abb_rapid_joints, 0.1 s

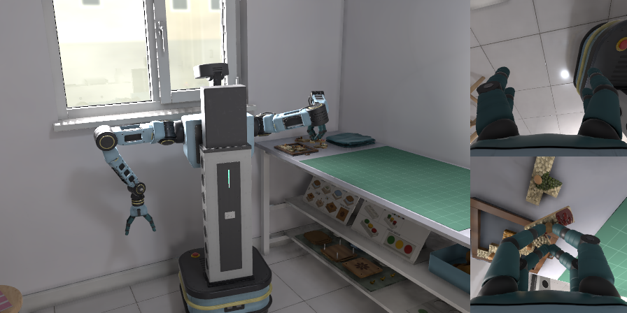R joints 71 133 -65 109 -75 96 -55, 188 -586 826, -1 -1 -100, -82 -57 1, 7, tips 19 -11 131, 19 12 131, -19 6 130, -19 -5 130. L joints 55 104 -134 127 -156 32 -30, 100 394 458, 0 0 -100, 0 -100 0, 112, tips 19 66 131, 19 -66 131, -19 -66 131, -19 66 131. Torso joints 453. Base. Camera -1837 407 1365, 93 -24 -28, -26 -97 -2
T_ROB_R: MoveAbsJ [70.9,132.7,-64.7,108.8,-74.8,96.3,-55.1], vmax, fine, tool0;
T_ROB_R: g_MoveTo 6.9;
T_ROB_R: Set_thumb [18.6,-10.8,130.6];
T_ROB_R: Set_index [18.6,12.4,130.8];
T_ROB_R: Set_middle [-18.6,6.4,130.0];
T_ROB_R: Set_ring [-18.6,-5.2,130.4];
T_ROB_L: MoveAbsJ [55.3,103.6,-133.8,127.3,-156.3,31.6,-30.1], vmax, fine, tool0;
T_ROB_L: g_MoveTo 111.7;
T_ROB_L: Set_thumb [18.6,66.1,131.1];
T_ROB_L: Set_index [18.6,-66.1,131.0];
T_ROB_L: Set_middle [-18.6,-66.1,131.0];
T_ROB_L: Set_ring [-18.6,66.1,131.0];
Set_torso [453.0];
Set_base [0.0,0.0,0.0];

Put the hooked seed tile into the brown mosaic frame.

T_ROB_R: MoveAbsJ [65.4,125.6,-58.3,113.1,-72.8,94.5,-14.6], vmax, fine, tool0;
T_ROB_R: g_MoveTo 0.0;
T_ROB_R: Set_thumb [18.6,-3.6,127.6];
T_ROB_R: Set_index [18.6,0.7,126.0];
T_ROB_R: Set_middle [-18.6,-2.9,125.6];
T_ROB_R: Set_ring [-18.6,4.2,125.9];
T_ROB_L: MoveAbsJ [55.3,103.6,-133.9,127.3,-156.3,31.6,-30.0], vmax, fine, tool0;
